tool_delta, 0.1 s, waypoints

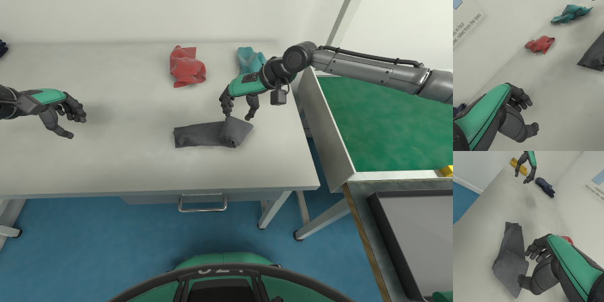R 35 430 400, -5 100 2, -95 -5 31, 41, tips 15 19 124, 21 75 126, 4 75 125, -13 75 122, -27 77 109. L -383 403 332, 0 100 0, -13 0 -99, 36, tips 15 -21 124, 21 -72 125, 4 -73 125, -12 -73 122, -28 -75 109. Base. Head -3 52. Camera 1308, 0 84 54, 100 -1 0

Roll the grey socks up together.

R500492514488499511504t500498500i500502500m500501500r500501500l500501500 L500500500500500500501t500501500i500500500m500501500r500500500l500500500 B500500500 E500500
